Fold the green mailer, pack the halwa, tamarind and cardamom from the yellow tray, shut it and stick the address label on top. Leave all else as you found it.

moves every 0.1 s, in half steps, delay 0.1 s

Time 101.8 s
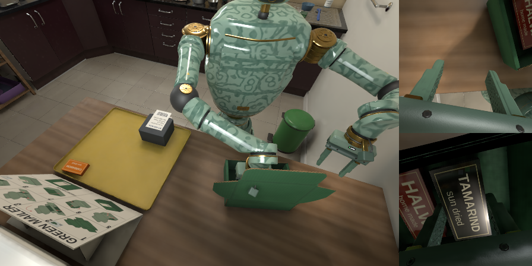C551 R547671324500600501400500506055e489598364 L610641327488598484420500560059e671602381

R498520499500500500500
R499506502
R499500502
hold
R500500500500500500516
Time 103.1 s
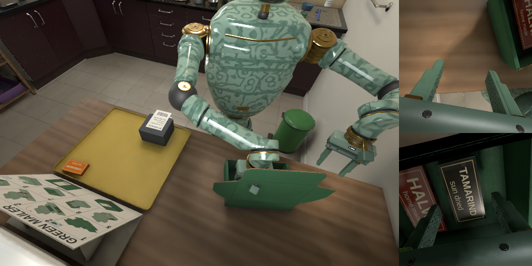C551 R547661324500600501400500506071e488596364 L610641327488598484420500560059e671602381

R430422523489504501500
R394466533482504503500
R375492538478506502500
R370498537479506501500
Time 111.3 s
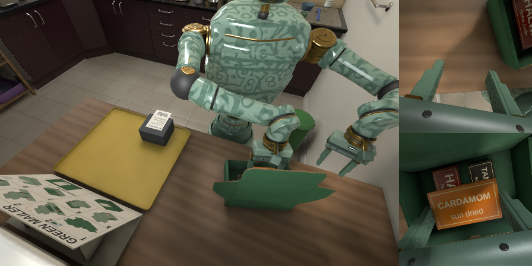C551 R557647324499597475400500506087e490584364 L610641327488598484420500560059e671602381

R500538497
R499578494
R499600494
R500592497
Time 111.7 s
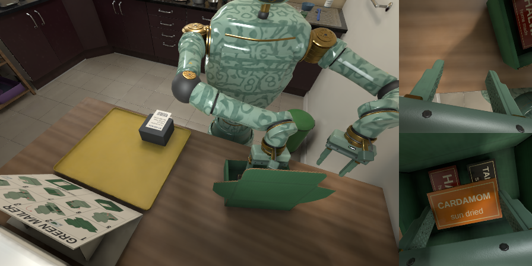C551 R557655324498597475400500506087e491589364 L610641327488598484420500560059e671602381

R499568502
R499540502
R499518502
hold
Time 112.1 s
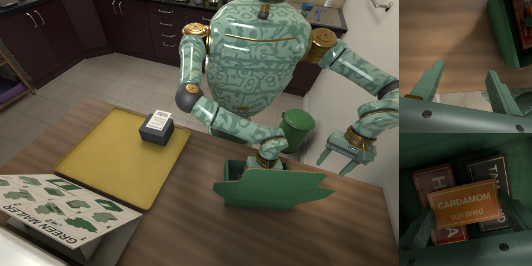C551 R557670323498597475400500506087e493598364 L610641327488598484420500560059e671602381

hold
R502500501500500500511
hold
hold
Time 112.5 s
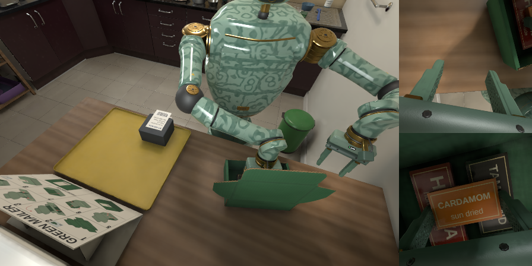C551 R557671323498597475400500506099e493599364 L610641327488598484420500560059e671602381

R499498502
R499490502
R499446502 L499492502
R496400505 L499486502
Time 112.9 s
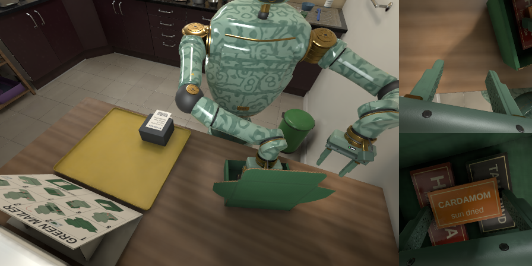C551 R557669323498597475400500506098e493598364 L610641327488598484420500560059e671602381

R481378511500488503500 L496478502498508499500
R462382518502472504500 L490474502498516496500
R437398524505452507500 L480468502498526493500
R415412529505436509500 L472464503496536492500
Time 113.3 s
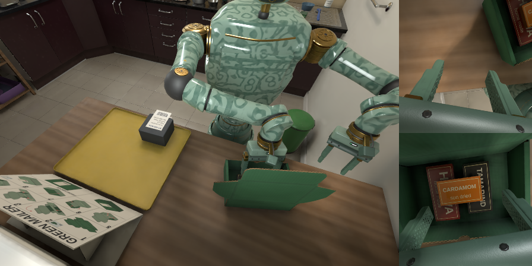C551 R552646326500597475400499493098e485585364 L609636327489598484425502566059e670600380

R405418532506430512500 L469462503495540491500
R404418530506426512500 L470462502495540491500
R404420523508422512500 L475464496497544495500
R405424506508418512500 L479468481497548503500
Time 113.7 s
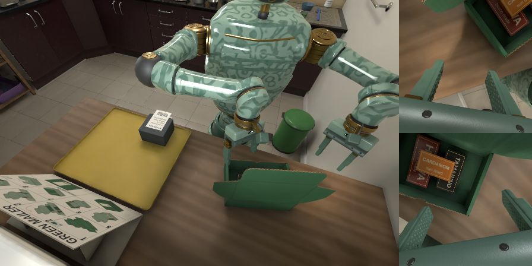C551 R533628332505598479417493445098e465578370 L602629327490598484447508585059e666597375

R423444461514416511500 L490482448499554527500
R447466416518418509500 L505498420502556548500e480560497
R469486395519426508500 L515512407503552557500e465562490
R476494396517434508500 L519516410503546557500
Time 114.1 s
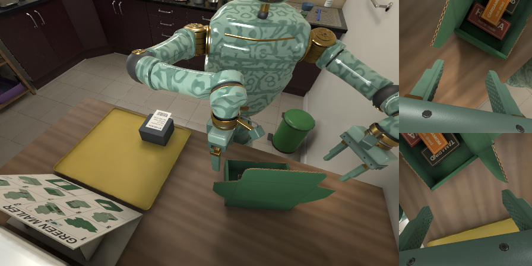C551 R519618322508599493462496407098e459577373 L601626315463593494483500598059e662602373

R480512423511450506500 L504524431502534545500
R489540456506470502500 L484538462500520528500
R497560482502486501500 L467548487500508513500
R499568494 L461550497
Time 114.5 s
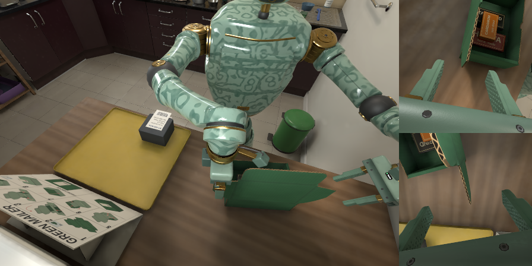C551 R516624308507600503492504400098e473581367 L600632303439579507506496600059e651608368

R503554500499498502500 L469538501
R502526501 L486520502
hold
hold
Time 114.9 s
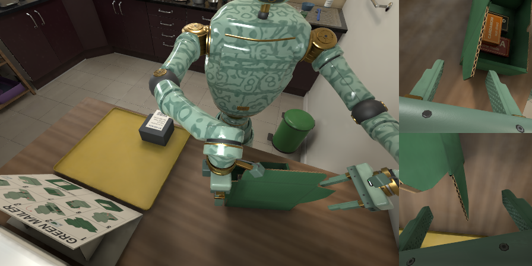C551 R516632307506600503494504400098e474587366 L595639303438578507505496600059e647613368

hold
L499498502
R499500502500500500460 L499498502500500500460
R500500503499502502460 L500498503497500500460
R499500504497504500460 L499498504497498500460
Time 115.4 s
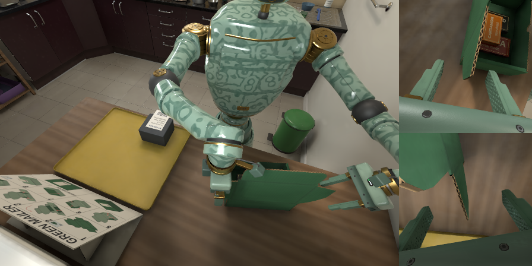C551 R516632307506600503494503400097e474587367 L595639303438579506505496600048e647613368

R499498504497504500460 L499498504497496497480
R498498506498508499460 L496498505498492499500
R500498516500530500473 L496498515498472499500
R506500525502554501500 L496500525500448497500
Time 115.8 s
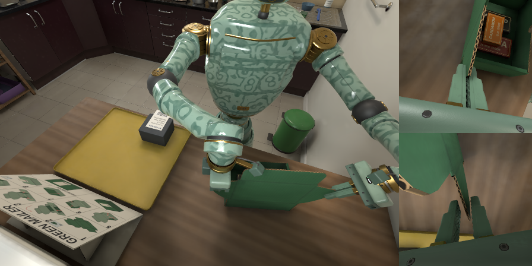C551 R516632308506600501490502401017e472587367 L595639304439579503502498600002e649614369

R511500532502566501500 L492498532501434498500
R515500533500568500500 L488498531501432498500
R517500529499568502500 L483498530498434499500e534518538
R520500529499568502500 L481500531497434500500e522516528
